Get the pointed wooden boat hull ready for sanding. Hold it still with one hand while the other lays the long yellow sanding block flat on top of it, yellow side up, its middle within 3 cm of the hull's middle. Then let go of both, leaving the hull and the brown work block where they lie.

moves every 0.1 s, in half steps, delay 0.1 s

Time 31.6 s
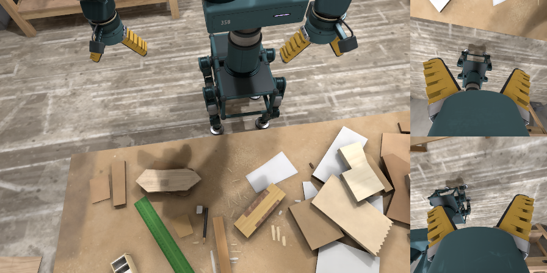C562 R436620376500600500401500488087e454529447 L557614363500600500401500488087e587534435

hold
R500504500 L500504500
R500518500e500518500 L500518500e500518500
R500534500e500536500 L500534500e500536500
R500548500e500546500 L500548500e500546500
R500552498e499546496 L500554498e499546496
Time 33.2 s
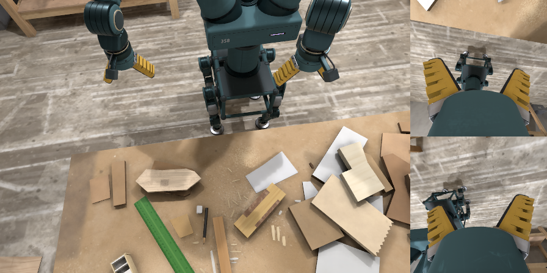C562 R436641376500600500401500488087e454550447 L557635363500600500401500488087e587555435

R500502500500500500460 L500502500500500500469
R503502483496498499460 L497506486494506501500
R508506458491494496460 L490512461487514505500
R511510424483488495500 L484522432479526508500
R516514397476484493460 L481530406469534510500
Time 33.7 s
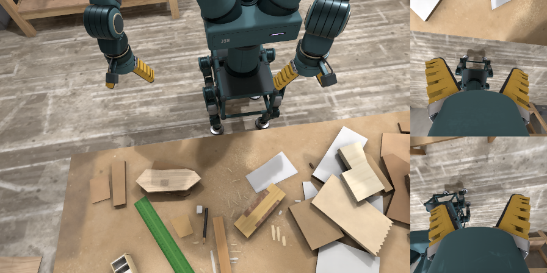C562 R438642370502600496401501485073e454551445 L556637358498600494400497495077e587557434

R519518382474482491460 L479534394464540513500
R519520382472482491460 L477536394464540513500
R519522382472482491460 L477538396462540514500
R521526382471482489460 L475540397462542514500
R520534386471482489477 L477544396462542514500
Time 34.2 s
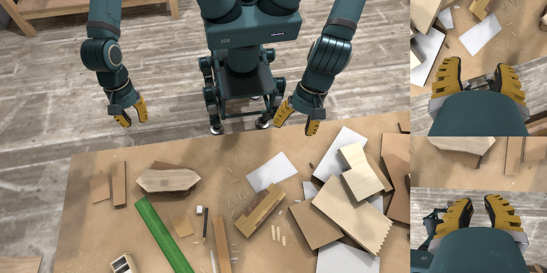C562 R443647340512596474405503468010e451563430 L550647331480592468406491533057e589571421

R520540384469480490500 L477552396462542514500
R516548397472482491500 L480556408464538513500
R515556413474484493500 L482558422466536513500
R510556439478488494500 L491554445472528512500
R506550466483492495500 L496548468479520508500
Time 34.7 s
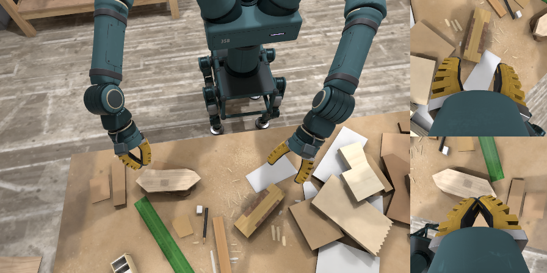C562 R447659313526586455412502453000e447586414 L544661307456576453425497566057e593599408

R502532487487494496500 L497530486485514505500
R500516498 L499514496
hold
hold
R500500500 L498502500
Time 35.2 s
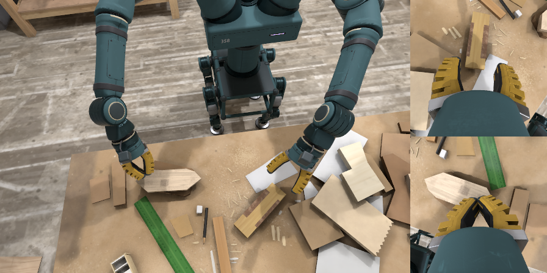C562 R448665310529582450414500450000e444593412 L544666304450571451430500572057e595610405

R502506498 L499510496
R503512495 L498520492
R503522495 L494530489
R502528498 L487538486
R500532500 L485542485
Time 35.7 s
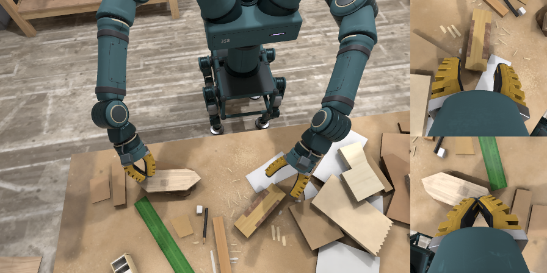C562 R448669310529582450414500450000e445595411 L543671302449571451430500572057e594614404

R500530500 L485540485
R500524500 L485530487
R500518500 L488520490
L495510493
hold
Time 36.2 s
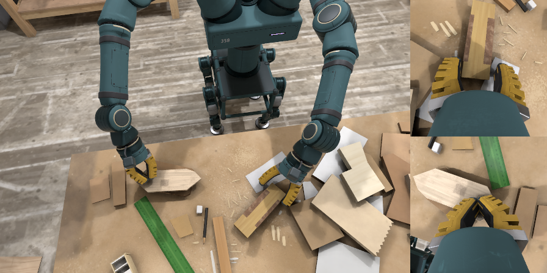C562 R448672310529582450413500450000e444598410 L540679299449571451430500572057e585625403

hold
L500502498500500500469
hold
L500502498
hold
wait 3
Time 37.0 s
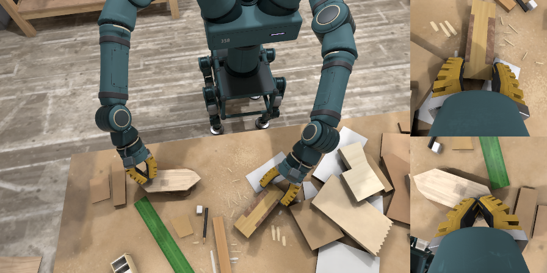C562 R448672310529582450413500450000e444598410 L540679299449571450430500571047e584626403

hold
hold
hold
L497502496
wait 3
L494476501500498500500
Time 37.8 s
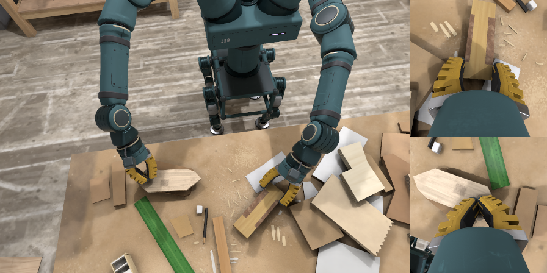C562 R448672310529582450413500450000e444598410 L539679299449571450430500572047e584626403

R500516502 L485446505500494500500
L460422516500484500500
L434420529502476500500
L412434540502472500500
L399454545500472500500
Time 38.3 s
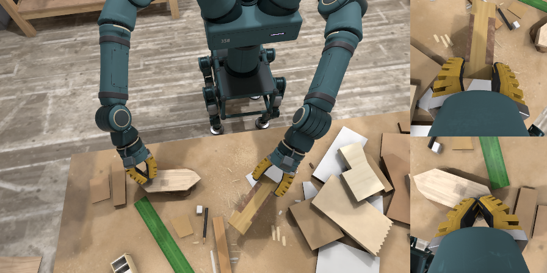C562 R448672310529582450413500450000e444598410 L531665302455571445423500564047e583608404

L391472546500472500500
L387482545500472500500
L386494543500472500500
L386502543500472500500
L382510540500470500500
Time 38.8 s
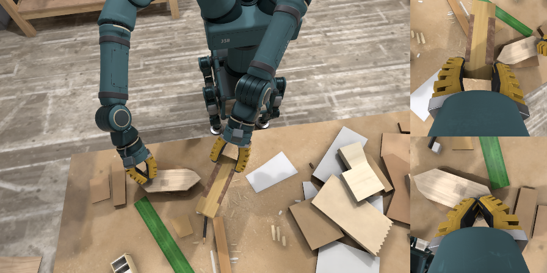C562 R448672310529582450413500450000e444598410 L504657314470571436409500542047e554590414

L381518538500472500500
L394528529500478498500
L409536522500484500500
R500516500 L431542514500490500500
L460536506
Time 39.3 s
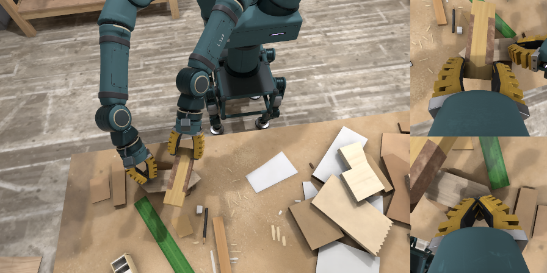C562 R448672310529581450413500450000e444598410 L475663323485571431402500521047e525603425

L482524502
L493510497
hold
hold
L498514500496504501500
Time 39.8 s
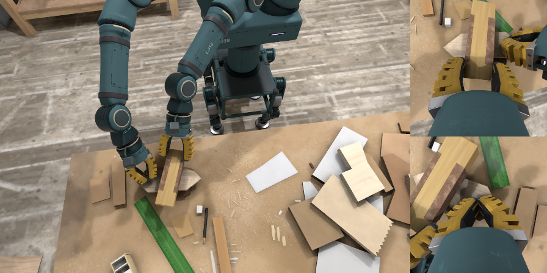C562 R448672310529582450413500450000e444598410 L469667324486571431402500520047e522612425

L496526501494506499500
L496526499496504499500
L498518498
L500508498
L500506498
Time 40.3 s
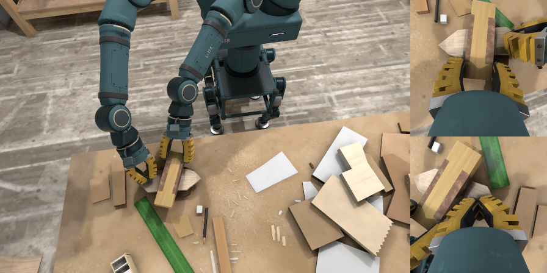C562 R448672310529582450413500450000e444598410 L469672324484569429403501522047e521613426

hold
L500506498
hold
hold
L500502498500500500500
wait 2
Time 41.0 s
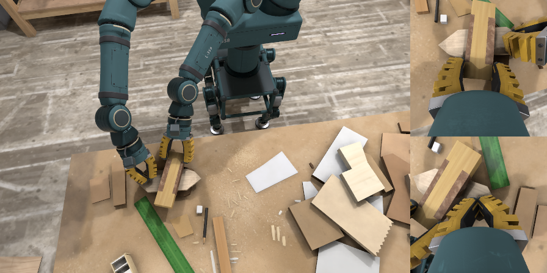C562 R448672310529582450413500450000e444598410 L469672324484569429403501522047e521613426

hold
L500502498500500500514
L500502498500500500512
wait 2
L500496498
L502480500502500500500
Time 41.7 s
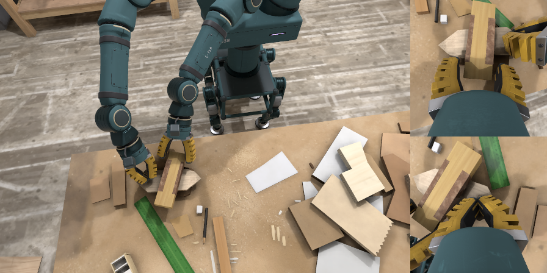C562 R448672310529582450413500450000e444598410 L469672324484569429403501522060e521613426

R500508502 L507460503
R500492502 L518442509
R497468505 L532432516
R494436511 L543430522
R489420518 L554436526
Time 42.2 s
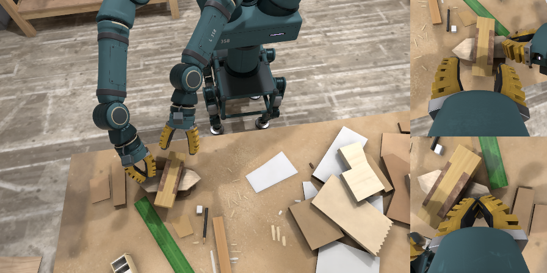C562 R448668310529582450414500450000e444596411 L474659327484569429403501522060e523599429

R483424528 L559446529
R477436537 L561454529
R474448544 L559462529
R476462542 L552470524
R478474535 L540478518
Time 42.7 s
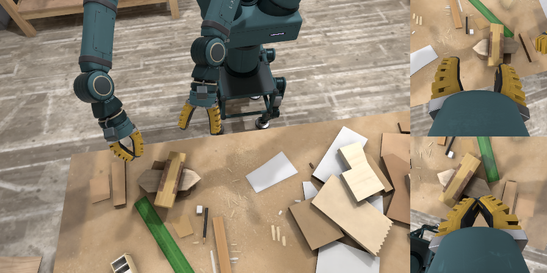C562 R443651319529582450414500450000e442582420 L489646334484569429403501523060e529576436

R484486524 L527488513
R492494512 L513496506
hold
hold
hold
hold
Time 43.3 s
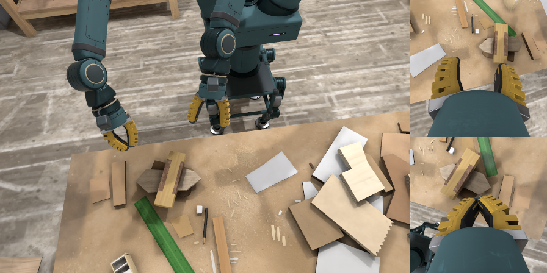C562 R440648324529582450414500450000e440577425 L494643337484569429403501522060e533570439

hold
L500498502
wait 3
R500500500500500500540
R500500500500500500540
R500500500500500500540
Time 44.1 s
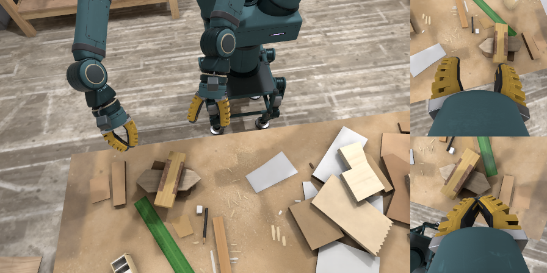C562 R440648324529582450414500450000e440578425 L494643337485569429403501522060e533570440

R500500500500500500540
R500500500500500500540
R500500500500500500520
hold
hold
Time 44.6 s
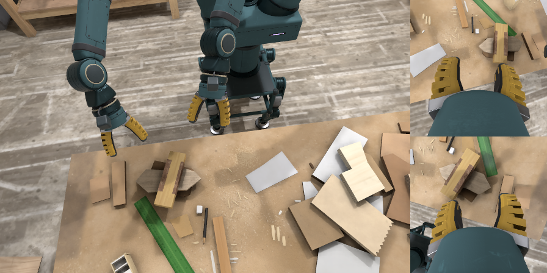C562 R440648323529582450414500450062e440578425 L494643337484569429403501522060e533570440

hold
hold
hold
hold
hold
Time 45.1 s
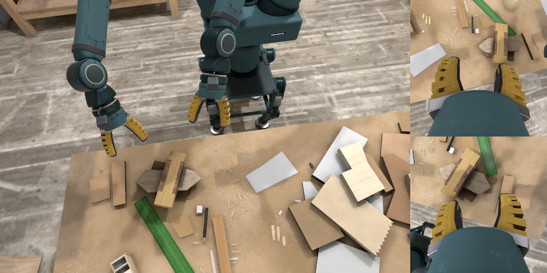C562 R440648323529582450414500450062e440578425 L494643337485569429403501522060e533570440

hold
hold
hold
hold
hold
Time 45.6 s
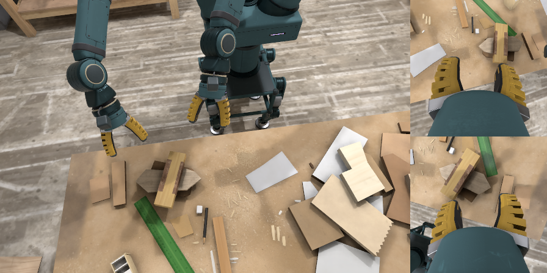C562 R440648323529582450414500450062e440578425 L494643337484569429403501522060e533570440

done
